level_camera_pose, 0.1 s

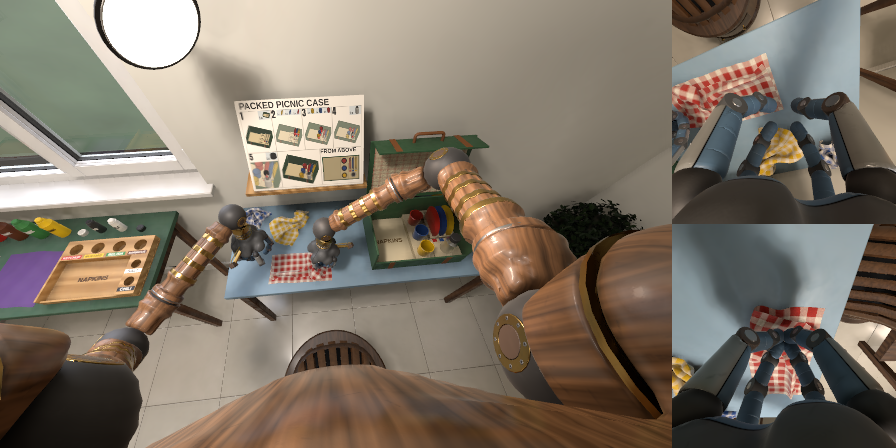R -56 949 400, -6 100 -2, -62 -5 -78, 4, tips 0 -12 179, 11 0 179, 0 12 179, -11 0 180. L -325 866 398, 0 100 0, -86 0 -52, 36, tips 0 28 179, 28 0 179, 0 -28 179, -28 0 179. Base. Camera 1005, 0 84 54, 100 0 0
R486737350494600498438495422004t500500500i500500500m500500500r500500500 L419717350500600500414500448036t500500500i500500500m500500500r500500500 B500500500

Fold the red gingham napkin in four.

R486737350494600498438495422000t500504498i494499496m501494497r506500497 L419717349500600500415500447036i499500500m500501500r501500500
